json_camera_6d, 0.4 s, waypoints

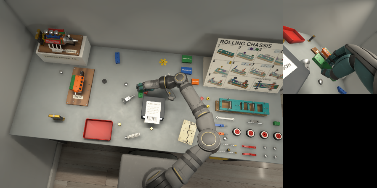R -2 -21 1108, -55 26 79, -83 -17 -53, 14, tips 13 24 104, 17 51 105, 4 51 106. Base. Camera 1153, 0 -31 -95
{"arm": {"position": [-0.002, -0.021, 1.108], "rotation": [0.002, 0.949, -0.316, -0.832, -0.174, -0.527], "gripper": 0.014, "thumb": [0.013, 0.024, 0.104], "index": [0.017, 0.051, 0.105], "middle": [0.004, 0.051, 0.106]}, "base": [0.000, 0.000, 0.000]}

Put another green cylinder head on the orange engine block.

{"arm": {"position": [-0.171, -0.046, 1.116], "rotation": [-0.052, 0.947, -0.318, -0.725, -0.254, -0.640], "gripper": 0.001, "thumb": [0.015, 0.038, 0.100], "index": [0.017, 0.043, 0.102], "middle": [0.003, 0.045, 0.104]}, "base": [0.000, 0.000, 0.000]}
